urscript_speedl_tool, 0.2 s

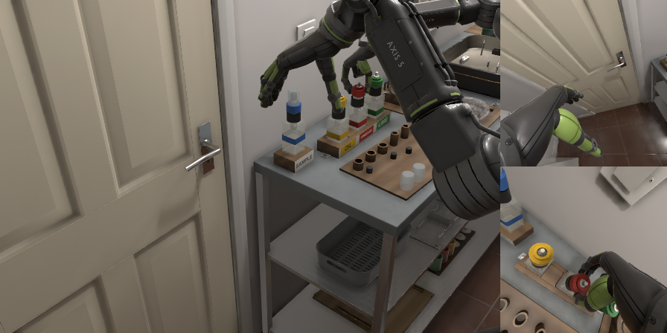R 301 669 1445, 16 98 -15, -75 22 62, 35, tips 14 22 124, 24 72 125, 7 71 125, -10 40 61, -21 40 55. L 74 388 798, 0 100 0, 91 0 -42, 96, tips 15 12 123, 21 -106 124, 4 -106 125, -13 -107 122, -28 -104 102. Base. Camera 831, -2 54 84, 100 4 0

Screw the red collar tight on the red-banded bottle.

speedl(in_tool([0.002, -0.002, -0.002, 0.00, 0.41, 1.96]), a=5) # right
rq_move(200) # right
set_thumb([0.000, 0.000, 0.000]) # right
set_index([0.000, 0.000, 0.000]) # right
set_middle([0.000, 0.000, 0.000]) # right
set_ring([0.000, 0.000, -0.008]) # right
set_little([-0.002, 0.003, -0.006]) # right
speedl(in_tool([-0.002, 0.000, 0.001, 0.00, 0.00, 0.00]), a=5) # left
rq_move(0) # left
set_thumb([0.000, 0.000, 0.000]) # left
set_index([0.000, 0.000, 0.000]) # left
set_middle([0.000, 0.000, 0.000]) # left
set_ring([0.000, 0.000, 0.000]) # left
set_little([0.000, 0.000, 0.000]) # left
set_base([0.000, 0.000, 0.00])
